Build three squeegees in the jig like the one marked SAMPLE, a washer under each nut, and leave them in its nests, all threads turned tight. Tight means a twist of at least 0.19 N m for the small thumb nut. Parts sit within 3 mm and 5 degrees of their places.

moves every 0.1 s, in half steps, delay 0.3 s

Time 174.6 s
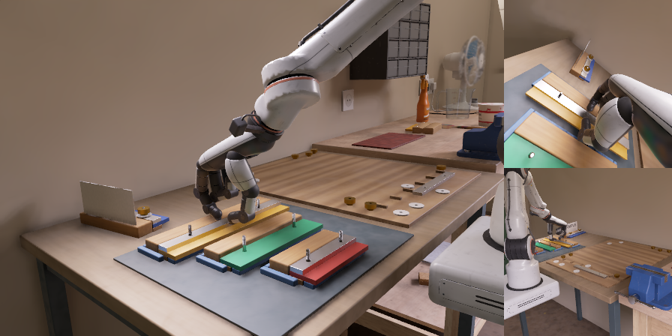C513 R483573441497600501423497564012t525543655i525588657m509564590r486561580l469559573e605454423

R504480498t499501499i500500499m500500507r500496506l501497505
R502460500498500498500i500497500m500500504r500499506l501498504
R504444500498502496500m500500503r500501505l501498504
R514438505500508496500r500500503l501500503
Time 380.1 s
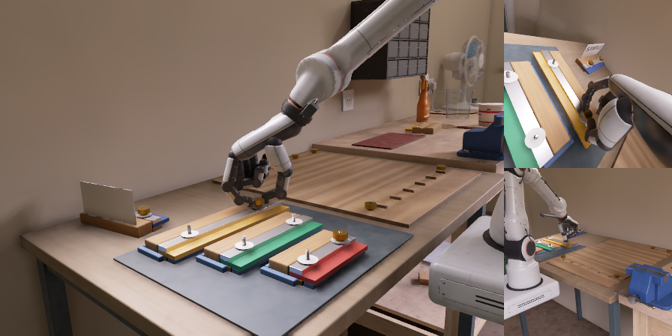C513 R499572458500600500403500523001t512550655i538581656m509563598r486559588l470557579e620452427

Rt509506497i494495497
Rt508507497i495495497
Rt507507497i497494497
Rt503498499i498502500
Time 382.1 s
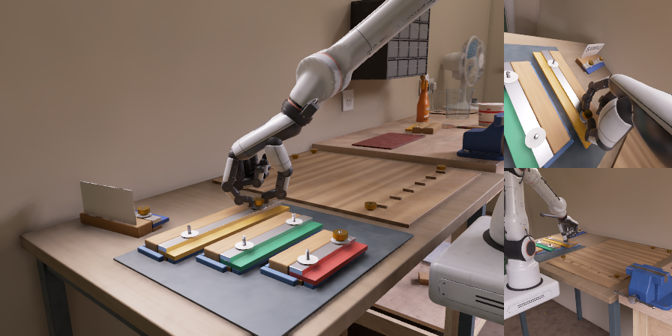C513 R499572458500600500403500523001t513550654i537581656m509563598r486559588l470557579e620452427

Rt509506497
Rt508507497i496494497
Rt504500500i497501500
Rt503497499i499504500
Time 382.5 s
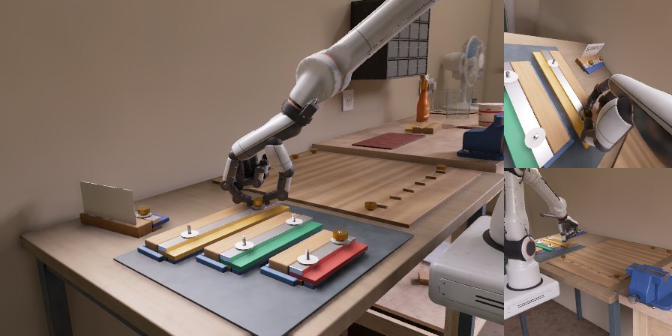C513 R499572458500600500403500523007t521546654i528584656m509563598r486559588l470557579e620452427

Rt502496499i500506500
Rt498497499i504504500
Rt490500500i509500500
Rt485504500i513496500
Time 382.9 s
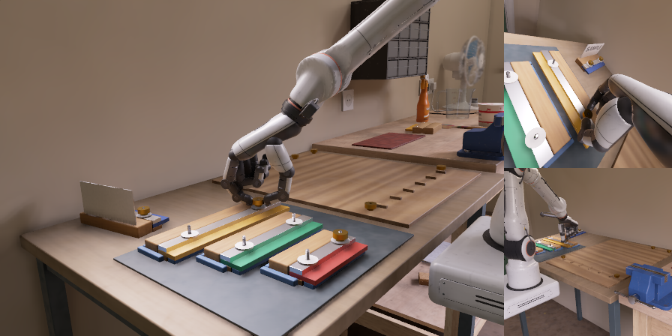C513 R499572458500600500403500523012t526542654i525588656m509563598r486559588l470557579e620452427

Rt486507500i512494500
Rt493507500i507494500
Rt500508500i500493499
Rt505509499i495491498
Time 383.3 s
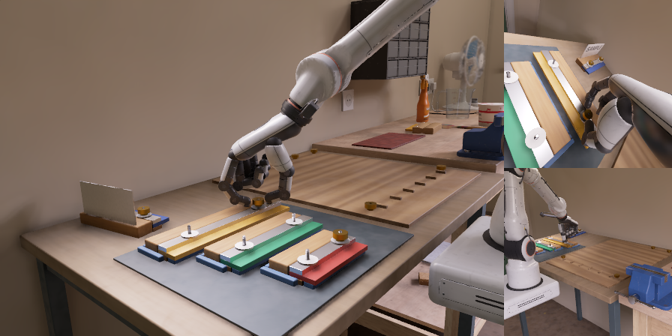C513 R499572458500600500403500523009t511545654i539586656m509563598r486559588l470557579e620452427

Rt506508498i494492497
Rt507505499i496495498
Rt507504498i496496497
Rt508503498i495496497
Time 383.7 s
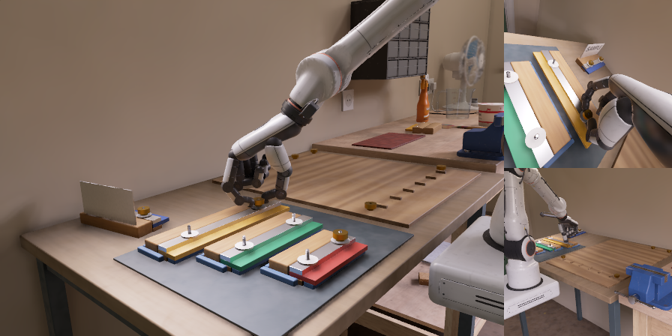C513 R499572458500600500403500523000t511551654i539580656m509563598r486559588l470557579e620452427

Rt509503497i494497497
Rt510504497i494497497
Rt510505497i494496497
Rt510506497i495495497
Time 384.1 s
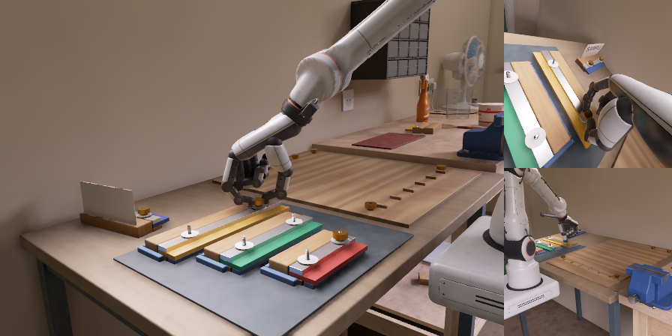C513 R499572458500600500403500523003t514548654i535582656m509563598r486559588l470557579e620452427

Rt509507497i496494497
Rt508508497
Rt504498499i498503500
Rt502496499i499506500
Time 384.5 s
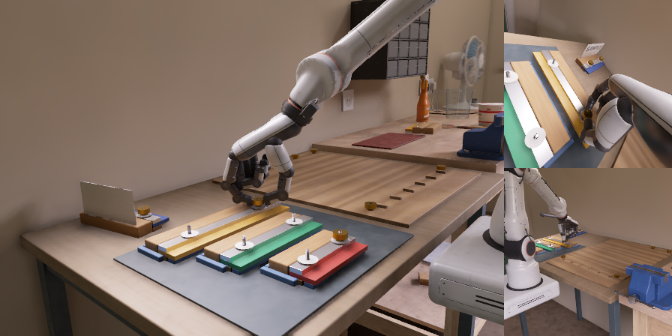C513 R499572458500600500403500523008t522545655i527585656m509563598r486559588l470557579e620452427

Rt500496499i501505500
Rt494499500i507502500
Rt487503500i512497500
Rt485506500i514494500
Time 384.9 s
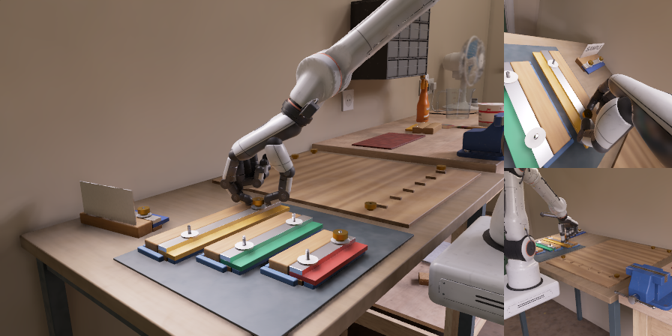C513 R499572458500600499403500523014t525541654i526590656m509563598r486559588l470557579e620452427

Rt490507500i509494500
Rt497507500i502493499
Rt503509499i496492498
Rt506509498i494491497
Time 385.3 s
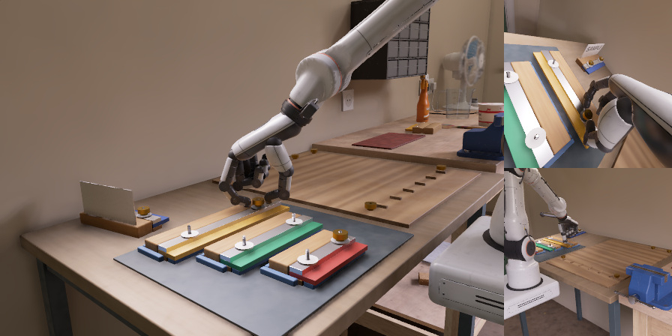C513 R499572458500600500403500523007t510546654i541585657m509563598r486559588l470557579e620452427

Rt507506499i496494498
Rt507505498
Rt508504498i496496497
Rt509504497i494497497
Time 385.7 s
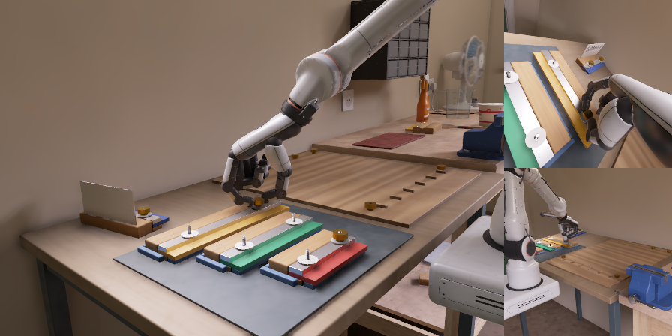C513 R499572458500600500403500523000t511551654i539580656m509563598r486559588l470557579e620452427

Rt510504497i493497497
Rt510505497i493496497
Rt511506497i494495497
Rt510507497i495494497
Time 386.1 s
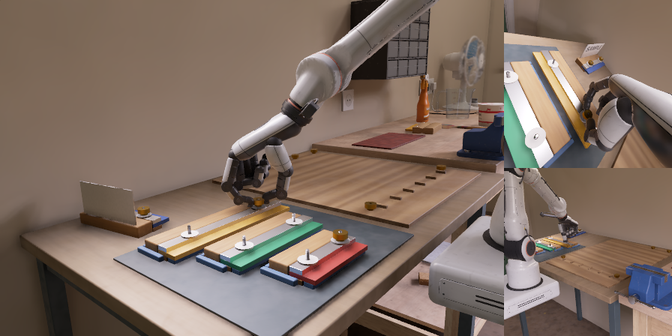C513 R499572458500600500403500523004t515548654i534583657m509563598r486559588l470557579e620452427

Rt509508497i497494497
Rt504499499i498501500
Rt502497499i499505500
Rt501496499
